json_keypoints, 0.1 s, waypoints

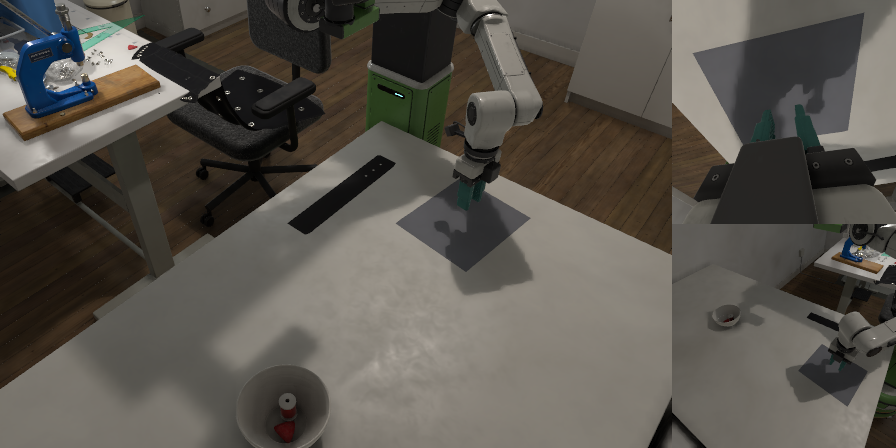R 210 377 866, 0 0 -100, 99 -12 0, 32. Camera 1110 760 1690, -55 -47 -70, -65 76 0
{"arm": {"points": [210.0, 377.2, 986.3, 184.4, 380.1, 866.3, 235.6, 374.0, 866.3]}}

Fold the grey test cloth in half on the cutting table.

{"arm": {"points": [213.8, 375.3, 959.9, 188.3, 378.1, 839.9, 239.5, 372.0, 839.9]}}
